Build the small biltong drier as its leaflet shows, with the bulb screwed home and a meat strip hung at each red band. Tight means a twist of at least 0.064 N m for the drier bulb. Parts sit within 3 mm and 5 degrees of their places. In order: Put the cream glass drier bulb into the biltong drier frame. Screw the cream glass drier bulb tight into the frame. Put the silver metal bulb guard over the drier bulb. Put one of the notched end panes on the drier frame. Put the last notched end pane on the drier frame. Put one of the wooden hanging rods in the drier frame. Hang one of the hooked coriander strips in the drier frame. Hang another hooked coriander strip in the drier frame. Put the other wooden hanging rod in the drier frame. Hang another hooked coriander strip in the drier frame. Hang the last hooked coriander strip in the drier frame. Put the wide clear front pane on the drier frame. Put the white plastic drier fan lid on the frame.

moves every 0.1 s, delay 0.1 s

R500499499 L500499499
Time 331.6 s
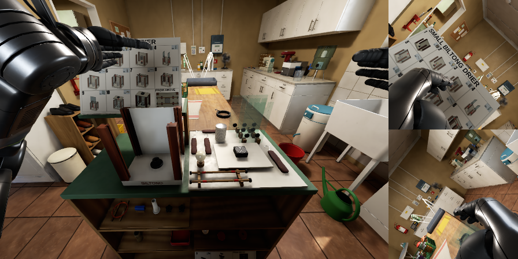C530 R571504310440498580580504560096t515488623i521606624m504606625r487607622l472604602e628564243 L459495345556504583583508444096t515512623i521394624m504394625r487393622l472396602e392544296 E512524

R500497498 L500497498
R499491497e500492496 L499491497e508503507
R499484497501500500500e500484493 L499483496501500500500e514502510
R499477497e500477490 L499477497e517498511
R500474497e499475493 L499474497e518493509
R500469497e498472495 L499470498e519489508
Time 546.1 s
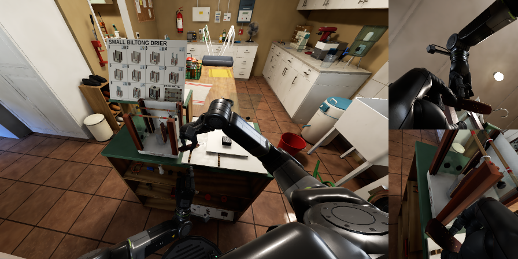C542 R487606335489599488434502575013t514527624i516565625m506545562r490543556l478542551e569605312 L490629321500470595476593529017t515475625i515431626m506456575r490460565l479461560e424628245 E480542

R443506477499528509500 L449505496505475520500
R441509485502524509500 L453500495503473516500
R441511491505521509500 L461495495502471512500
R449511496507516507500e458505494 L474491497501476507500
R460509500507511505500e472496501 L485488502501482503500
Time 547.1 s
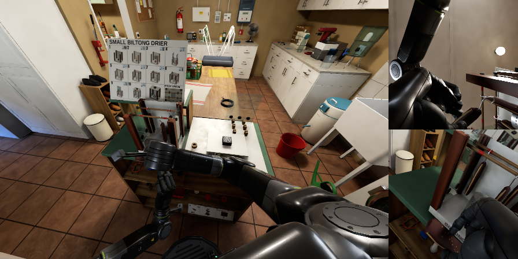C542 R451612328468595506477486596013t514527624i516565625m506545562r490543556l478542551e540610311 L465627320460460583438578508017t515475625i515431626m506456575r490460565l479461560e415628237 E480542

hold
hold
Rt501508498 L501499500
R501499501 L502499501
hold
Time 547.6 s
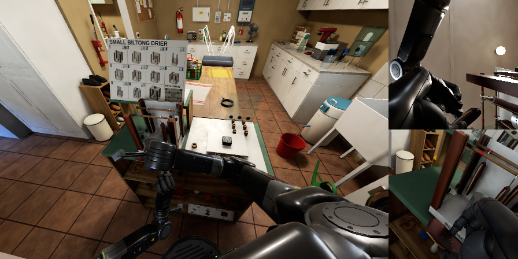C542 R451612328468595506477486596014t514526624i515565625m506545562r490543556l478542551e541610311 L465627321460460583438578508017t515475625i515431626m506456575r490460565l479461560e415628237 E480542

hold
hold
L498497504498500502500
L495494509495499504500
L493492513
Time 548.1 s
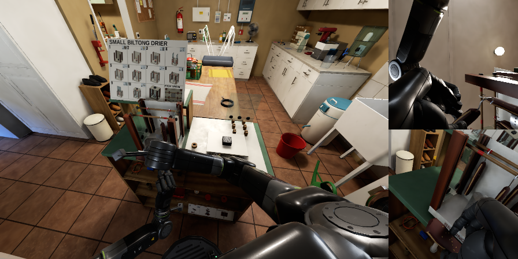C542 R451612328468595506477487596014t514526624i515565625m506545562r490543556l478542551e541610311 L464626322461461583437577507017t515475625i515431626m506456575r490460565l479461560e415628237 E480542

L493492515
L493492516
L493492514
L496495508
hold
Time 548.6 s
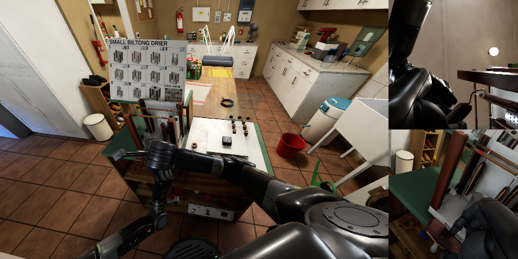C542 R451612328468595506477487596014t514526624i515565625m506545562r490543556l478542551e541610311 L461623329461462584436576504017t515475625i515431626m506456575r490460565l479461560e412625240 E480542

Rt500508498
hold
hold
Lt500493500i500506500
hold
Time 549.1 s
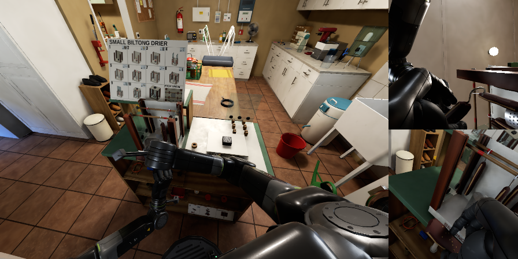C542 R451612328468595506477487596014t514526624i515565625m506545562r490543556l478542551e541610311 L461623329461462584436576504015t515474625i515432626m506456575r490460565l479461560e412625240 E480542

Li500507500
Lt500495500i501507500
Lt500495500i501507500
Lt500495500i501507500
Lt500498499i500503499
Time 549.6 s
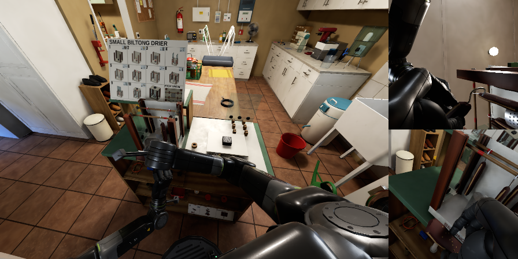C542 R451612328468595506477487596014t514526624i515565625m506545562r490543556l478542551e541610311 L461623329461463584436576504003t515467625i516441626m506456574r490460565l479461560e412625240 E480542

Lt500494498i500507497m500500499l500500499
L500499500t501490496i502511495m501500497r500500497l500500497
Lt501487496i502512496
Lm500500497r500500497
Lm500500497r500500497l501499498
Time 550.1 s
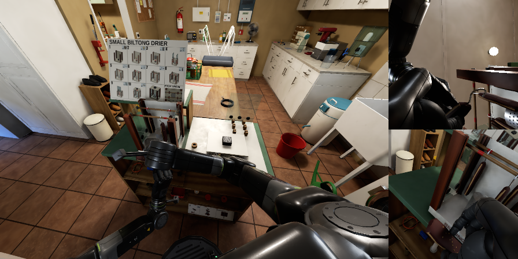C542 R451612328468595506477486596014t514526624i515565625m506545562r490543556l478542551e541610311 L461623329461463584436576504002t515466624i516443626m507456572r490460563l479461557e412625240 E480542

Lm500500497l501499498
hold
Lm500500497r500499497l500500498
Rt500506499i501494499
Rt500502500i500498500
Rt500499500i500501500 Lm500500497r500499498l500499498
Rt500499500i500501500
Rt500498500i500502500
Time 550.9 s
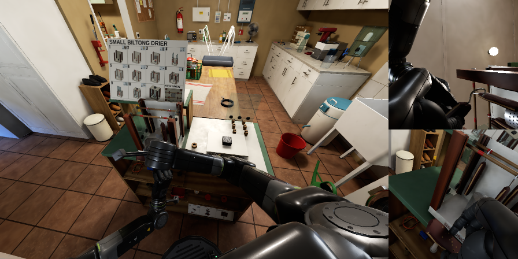C542 R451612328468595506477486596016t514525624i515566625m506545562r490543556l478542551e541610311 L461623329461463584436576504002t515466624i516443626m507456566r490459558l478459553e412625240 E480542

Rt500498500i500502500 Lm500499498r500499499l500499498
Rt500496500i500505500m500499502r500499501l500499501
Rt501496500m500499505r500499502l500500503
Ri500504500m500499506r500498506l500499504 Lr499499499
Rm500500506r500499504l501498506
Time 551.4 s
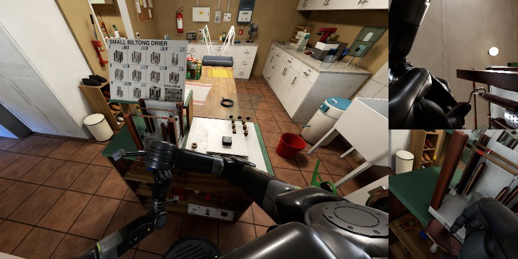C542 R451612328468595506477486596021t514522624i515571625m506544564r490542557l478542552e541610311 L461623329461463584436576504002t515466624i516443626m507454563r490458556l478458551e412625240 E480542

Rm500500506
Rm500500505r501498503l501499502
R501498499m500499504r500498503l500500502
R504489498m500500502r500499503
R507479498e500487512
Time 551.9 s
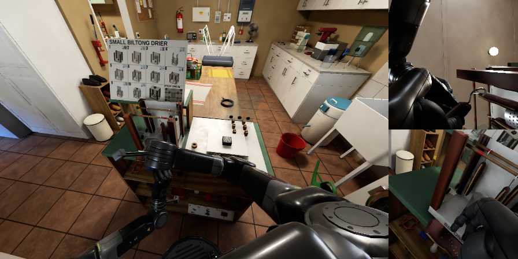C542 R452612328468595506477487596023t514520624i515573625m506543574r490539563l478540558e541609311 L461623329461463584436576504002t515466624i516443626m507454563r490457556l478458550e412625240 E480542

R510469498t501500500r500501501l501500501e501477519
R513464498500498501500r500501501e503476519 L500499499
R517457500501492504500r500501501e512481515 L496499496500502495500
R521452504502486507500r500501501e524485513 L491498493501505488500
R528450512502480511500l500499500 L485497491501508480500
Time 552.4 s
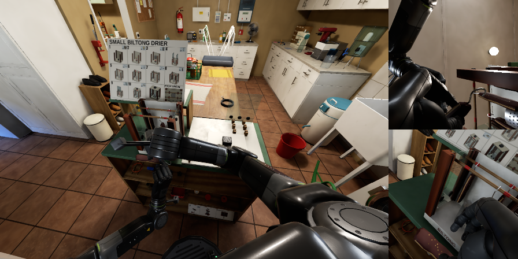C542 R457596328465593504472485595023t515520624i515573625m506544574r490540565l479540559e545600319 L460623329461464585439579505002t515466624i516443626m507454563r490457556l478458550e411625239 E480542

R534454518502478514500r500500501 L481495491502509475500
R541462525501480516500 L479493492502510471500
R546471529500484516500 L479492494502510469500
R549481533497490515500 L479490497501509468500
R549490535496495514500 L479489499501508469500
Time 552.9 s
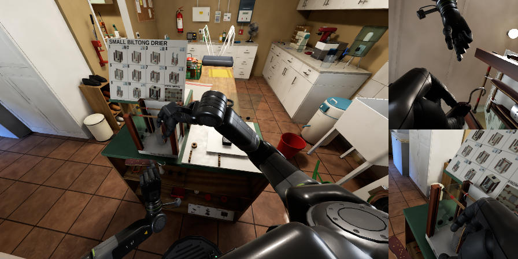C542 R472578336447584494450475583023t515520624i515573625m506544574r490540566l479539560e567599318 L451621326462477590474596513002t515466624i516443626m507454563r490457556l478458550e410625236 E480542

R549499537494500512500 L479488502500508468500
R548505537494504510500 L481487504500507468500
R547511537493508509500 L482486506500507468500e498499498
R545515536492510507500 L484485507499506468500e499499500
R544520535492512506500 L485484509499505468500
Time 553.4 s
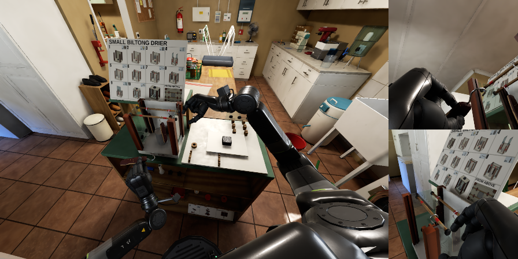C542 R494577353431572488456473585023t515520624i515573625m506544574r490540566l479539560e588601306 L442617327467496594528595513002t515466624i516443626m507454563r490457556l478458550e408626233 E480542

R542522535492514504500 L488483511498504468500
R539525533493515503500 L490483513498504468500
R536526532493515502500 L492482514498504468500
R528524526495513502500 L495481516497503468500
R519518518497510501500 L497480518496503468500e516502516
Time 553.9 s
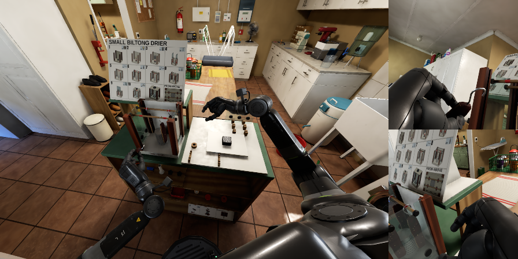C542 R515590372424565496480483596023t515520624i515573625m506544574r490540566l479539560e597604295 L437609334479516597577564506002t515466624i516443626m507454563r490457556l478458550e412627235 E480542

R509510509 L500479520496502468500e520501522
L503479522496502468500e524499527
L507478526495501469500e532497533
L511479529495501470500e535494537
L511483529495500477500
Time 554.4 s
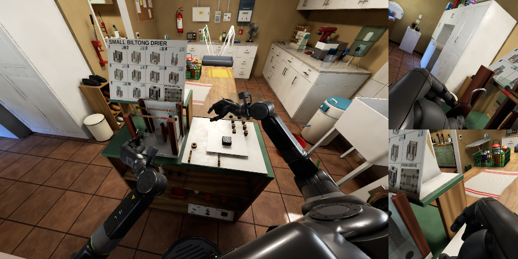C542 R519593376423564500486484598023t515520624i515573625m506544574r490540566l479539560e597605294 L439600345494530595599517501002t515466624i516443626m507454563r490457556l478458550e424626248 E480542

L510490524497500486500
L505494514498500494500
hold
hold
hold
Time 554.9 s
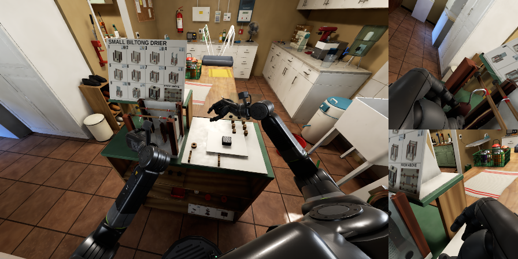C542 R519593375423564500486484598023t515520624i515573625m506544574r490540566l479539560e597605294 L443597353500534594600500500002t515466624i516443626m507454563r490457556l478458550e430624255 E480542

L499499499
hold
L500499500
L500499505502498499500
L500500510503496498500t503488496
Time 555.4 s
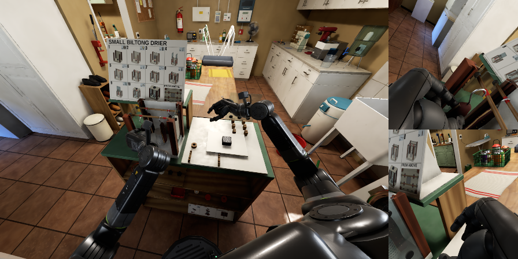C542 R519593375423564500486484598023t515520624i515573625m506544574r490540566l479539560e597605294 L443597354499534594600500501002t515466624i516443626m507454563r490457556l478458550e430624255 E480542

L501500515503496499500
L502500517
L502500517e501491513
L501500515e496490513
L500503511e493491510
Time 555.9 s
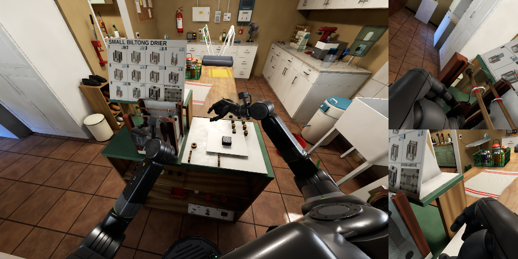C542 R519593375423564500486484598023t515520624i515573625m506544574r490540566l479539560e597605294 L443597362496531595600499504002t516466624i516442626m507454563r490457556l478458550e432621261 E480542

L499505507e493494506
L499507503e495497502
L499507501
L500507500t501489497
L500507500
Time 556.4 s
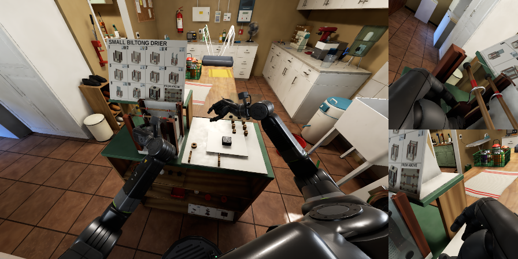C542 R519594375423564500486484598023t515520624i515573625m506544574r490540566l479539560e597605294 L443601365496531595600499504002t516466624i516442626m507454563r490457556l478458550e431619262 E480542

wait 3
Lt500494498i501506498
Lt499500500i500501500
Lt500501500i500499500
Lt500501500i500498500
Lt500502500i500498500
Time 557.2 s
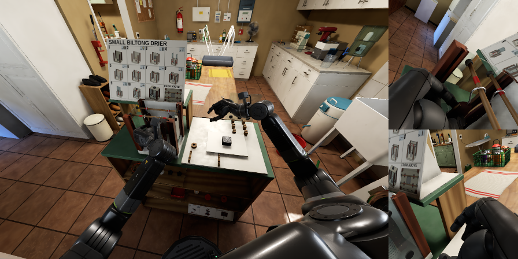C542 R519594375423564500486484598023t515520624i515573625m506544574r490540566l479539560e597605294 L444602365496531595600499504004t516467625i516442626m507454563r490457556l478458550e431620262 E480542

Lt500503500i500497500
Lt500505500i499494500m500502503r500500503l500502503
Lt500503500m500500504r500501503l500501503
Lt499501500i499497500m500501507r500502507l501502506
Lm500500504r500501504l501501503
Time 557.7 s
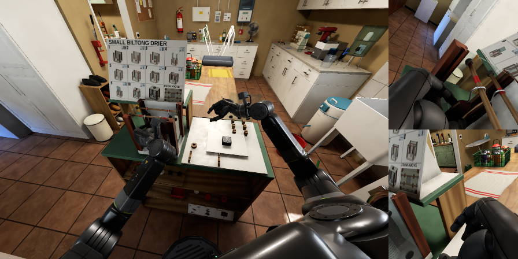C542 R519594375423564500486484598023t515520624i515573625m506544574r490540566l479539560e597605294 L444602365496531595600499504012t516472625i515435626m507455566r490458558l478459553e431620261 E480542

Ll501502503
Lm500500502r500500502l501501503
Ll501500503
Lm500500502r500500502l500500502
L498499493m500500502r500500502l500500501
L497499484m499500502l500500501
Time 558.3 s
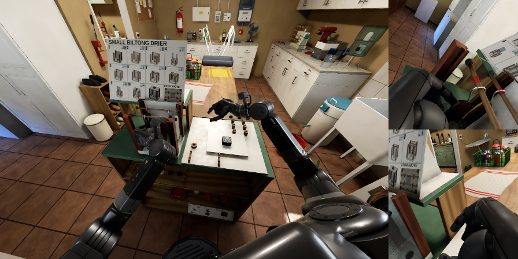C542 R519594375423564500486484598023t515520624i515573625m506544574r490540566l479539560e597605294 L443602364496531595600499504011t515472625i515435626m507456572r490459564l478461559e431620261 E480542

L495499472
L494499463m500500502r500501501e488512478
L493499460e485512476
L493498462500501500500
L496494471498504503500
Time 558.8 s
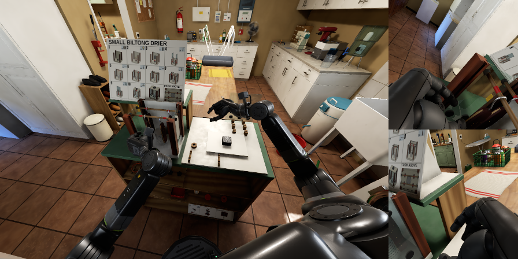C542 R519593375423564500486484598023t515520624i515573625m506544574r490540566l479539560e597605294 L441602351497531595600499504011t515472625i515435626m507456574r490460566l478461560e427624254 E480542

L499488482495509507500
L503482494491515512500
L505478502489520516500e472484510
L507476506487523518500e469478516
L508476508486524519500e469474519
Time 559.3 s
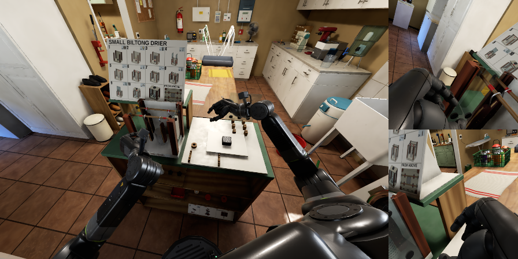C542 R519593376423564500486484598023t515520624i515573625m506544574r490540566l479539560e597605294 L443594346512546588596517478011t515472625i515435626m507456574r490460566l479461560e414621252 E480542

L509477510486524519500e472471521
L509478511486524519500
L509479512486524520500
L509480512486524520500
L509481513486524519500
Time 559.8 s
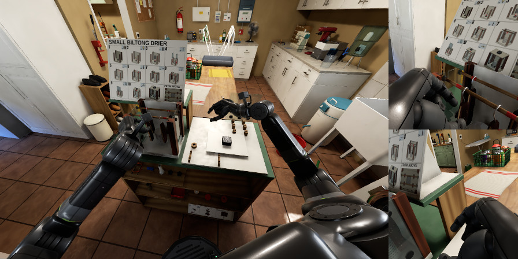C542 R519593376423564500486484598023t515520624i515573625m506544574r490540566l479539560e597605294 L449586351524570567570535438011t515472625i515435626m507456574r490460566l479461560e403606262 E480542

L509481514486523519500
L509482514486523519500
L510484514486524520500e493457524
L510485514486524519500
L510486515486524519500
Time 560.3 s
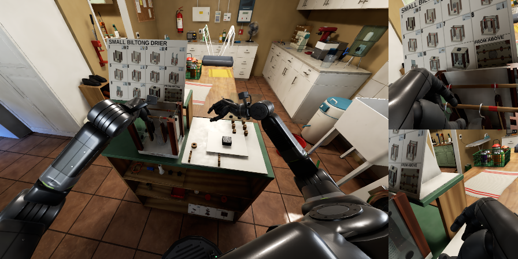C542 R519593375423564500486484598023t515520624i515573625m506544574r490540566l479539560e597605294 L453580356520589542534534412011t515472625i515435626m507456574r490460566l479461560e400591272 E480542

L510489515487523518500
L510493515487523518500
L508499512489519514500
L505505509493513510500
L502508504496507505500
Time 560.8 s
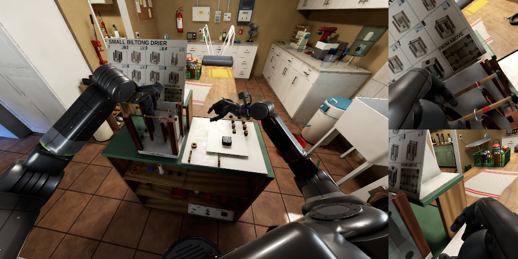C542 R519593375423564500486484598023t515520624i515573625m506544574r490540566l479539560e597605294 L457577363504598517493518402011t515472625i515435626m507456574r490460566l479461560e403574281 E480542

hold
hold
hold
hold
hold
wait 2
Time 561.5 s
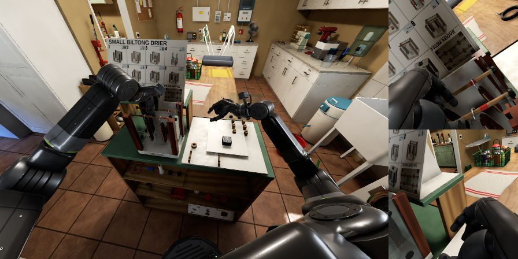C542 R519593375423564500486484598023t515520624i515573625m506544574r490540566l479539560e597605294 L457579363502599515489515402011t515472625i515435626m507456574r490460566l479461560e404573282 E480542

L499499498
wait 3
L498507499501502501500t500498499i500503499
L497515499501503501500t501494498i501507498m500500499r500500499l500500499
L497519499t500497500i500504500m499500500r500499500l501500500
L498517499500502500500t500499500i500501500
L502512498t500496499i501504499m500500499r500500499l500500499
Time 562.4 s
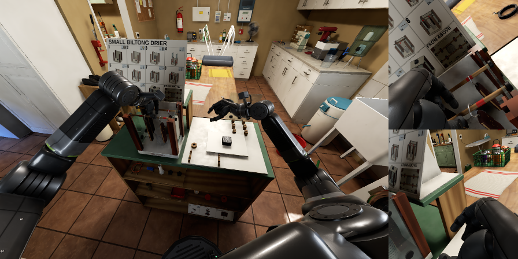C542 R519593375423564500486484598023t515520624i515573625m506544574r490540566l479539560e597605294 L456585364501599516486516402005t516468624i516440625m506456574r490460566l479461559e403577281 E480542

L505508497t499500500i500499500m500500501r500500501l500500501
L507503497t500499500i500502500m501500500r500501500l500500501
L507500497t500497500i500505499m500500499r500500499l500500499
L507499497t501491498i501510497m500500497r500500497l501500497
L507499497t500501501i500497501m500500501r500500501l501500500
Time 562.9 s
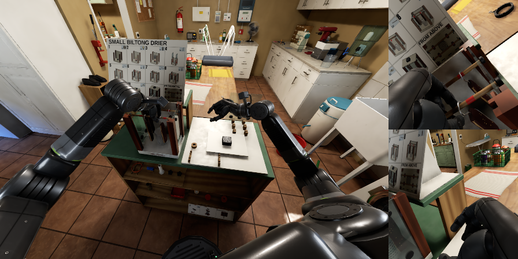C542 R519593375423564500486484598023t515520624i515573625m506544574r490540566l479539560e597605294 L459588363502599516485516402000t515465623i516444624m506456573r490460565l478461559e404578281 E480542

L508499497i499494501r500500502l500500501
L508498497i499493502m500500502r500500502
L507498497i500497501
L506498498i499500500
L505499498i500501500
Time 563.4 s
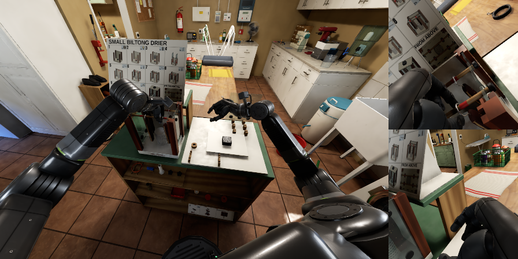C542 R519593375423564500486484598023t515520624i515573625m506544574r490540566l479539560e597605294 L463588363502599516485516402005t515467624i516438626m506456575r490460566l478461559e406578282 E480542

L503499498
hold
L500499498
hold
hold
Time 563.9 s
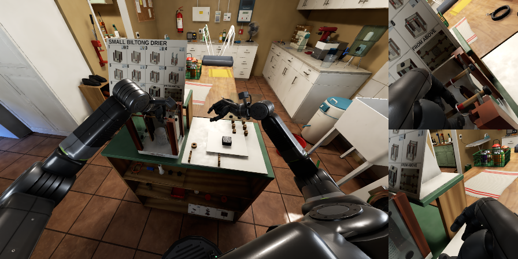C542 R519593375423564500486484598023t515520624i515573625m506544574r490540566l479539560e597605294 L464588362502599516485516402004t515467625i515439626m506456575r490460566l478461559e407578282 E480542

L498499499
L495499500
L488499501
L481499501
L473499502
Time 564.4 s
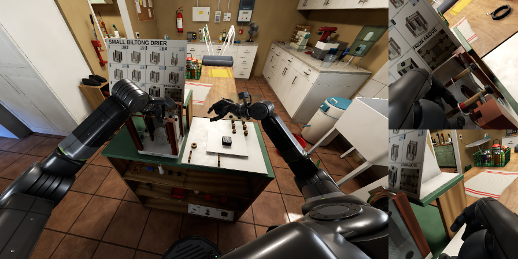C542 R519593375423564500486484598023t515520624i515573625m506544574r490540566l479539560e597605294 L463588363502599516485516402004t515467625i516439626m506456575r490460566l478461559e406578282 E480542

L467499503
L465498504e483497490
L468498504e485496491
L477498503
L485499501
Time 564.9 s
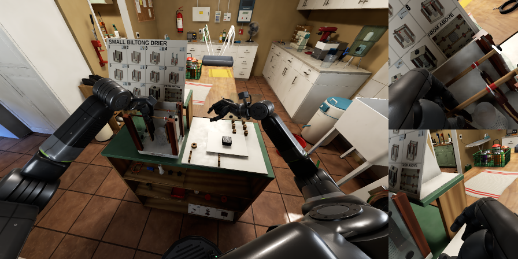C542 R519593375423564500486484598023t515520624i515573625m506544574r490540566l479539560e597605294 L449588365502599516485516402004t515467625i516439626m506456575r490460566l478461559e399578278 E480542

L491499500
L492499500
L492499500
L491499499
L492499499
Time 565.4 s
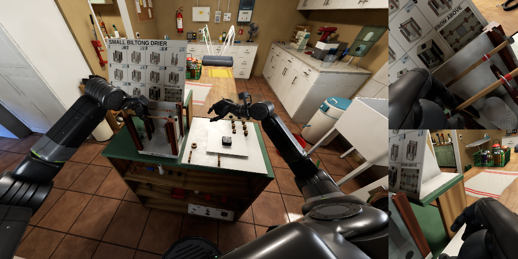C542 R519594375423564500486484598023t515520624i515573625m506544574r490540566l479539560e597605294 L443588366502599516485516402004t515467625i516439626m506456575r490460566l478461559e397577276 E480542

L493499499
L495499500
L495499500
hold
hold
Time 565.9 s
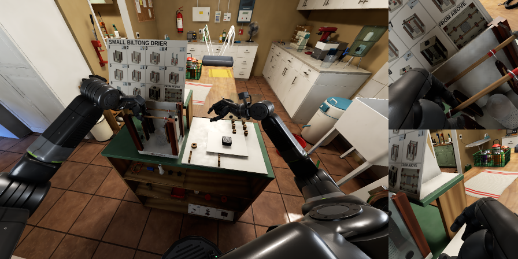C542 R519594375423564500486484598023t515520624i515573625m506544574r490540566l479539560e597605294 L440588366502599516485516402004t515467625i516439626m506456575r490460566l478461559e396577275 E480542

hold
L501499498
L502499498
L504498497
L505495497
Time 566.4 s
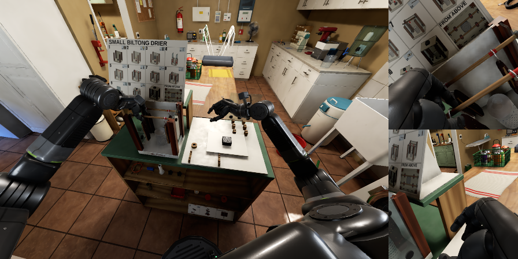C542 R519594375423564500486484598023t515520624i515573625m506544574r490540566l479539560e598605294 L441588366502599516485516402004t515467625i516439626m506456575r490460566l478461559e396577276 E480542

L504487498
L502480498
L500477499
L499479498
L499486498
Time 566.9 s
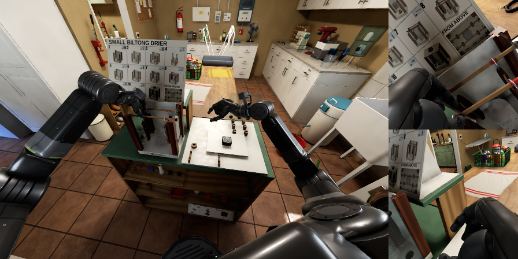C542 R519594375423564500486484598023t515520624i515573625m506544574r490540566l479539560e597605294 L442582366502599516485516402004t515467625i516439626m506456575r490460566l478461559e397574277 E480542

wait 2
L499499499
hold
L500503499500499499500
L501510499500497499500
L502517499500496499500
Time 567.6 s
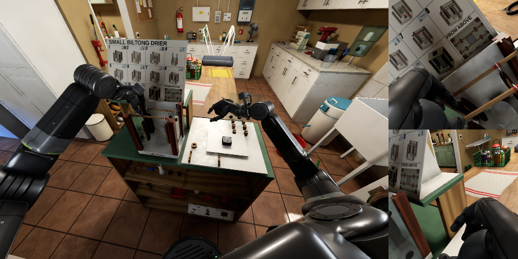C542 R519594375423564500486484598023t515520624i515573625m506544574r490540566l479539560e597605294 L443580366502599516486516402004t515467625i516439626m506456575r490460566l478461559e398574278 E480542

L501518498
L499515498
L496512499
L494508499
L493503500
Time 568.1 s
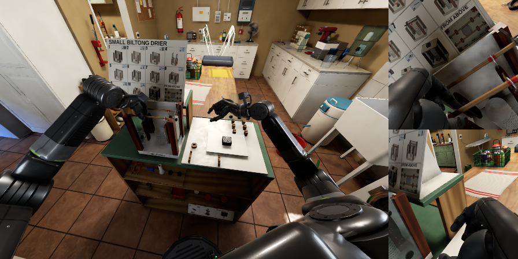C542 R519594375423564500486484598023t515520624i515573625m506544574r490540566l479539560e597605294 L442587366502599516489516402004t515467625i516439626m506456575r490460566l478461559e397578276 E480542

L493500499
L494499499
L496499499
hold
hold
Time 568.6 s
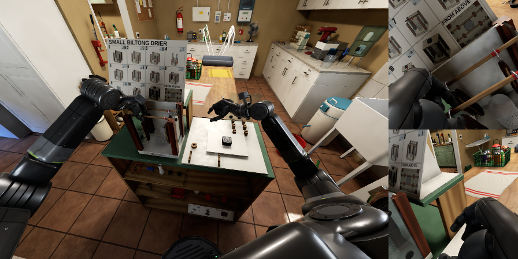C542 R519594375423564500486484598023t515520624i515573625m506544574r490540566l479539560e597605294 L440588366502599516489516402004t515467625i516439626m506456575r490460566l478461559e397578276 E480542

hold
L500498498
L502498498
L504497498
L505496498
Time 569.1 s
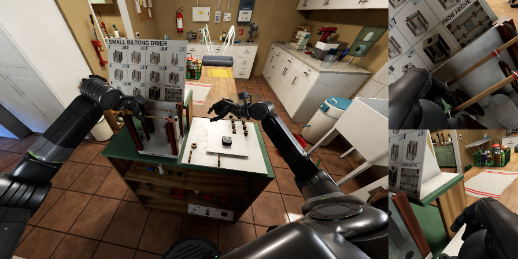C542 R519594375423564500486484598023t515520624i515573625m506544574r490540566l479539560e598605294 L441588366502599516489516402004t515467625i516439626m506456575r490460566l478461559e397578276 E480542

L504488498
L502480498
L500476498
L499479498
L499487498
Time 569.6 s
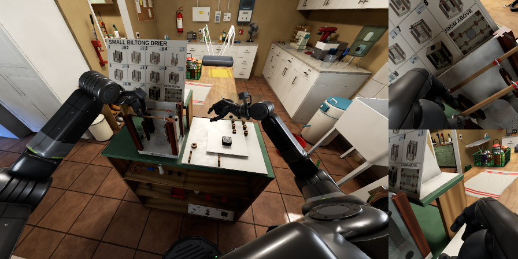C542 R519594375423564500486484598023t515520624i515573625m506544574r490540566l479539560e597605294 L442581366502599516489516402004t515467625i516439626m506456575r490460566l478461559e398574278 E480542

L499493499
hold
hold
hold
L492501499
